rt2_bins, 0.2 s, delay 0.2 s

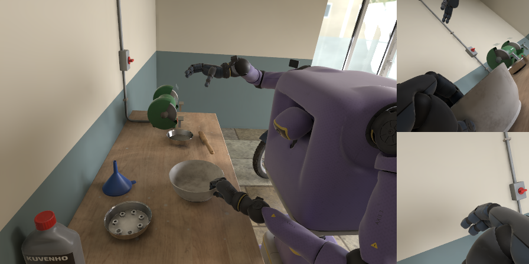R 477 -281 417, 65 58 -49, 75 -61 26, 83, tips 17 -11 104, 26 92 107, 7 92 107. L 405 -18 60, 49 -54 -68, -46 51 -73, 0, tips 17 -30 104, 26 -45 106, 7 -45 106. Camera 538 696 639, -7 -90 -43, -100 5 6

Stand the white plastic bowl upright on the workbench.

0 128 128 128 128 128 128 0 128 128 128 128 128 128 128 128 128 128 128 128 128 128 128 255 128 128 128 128 128 128 128 128 128
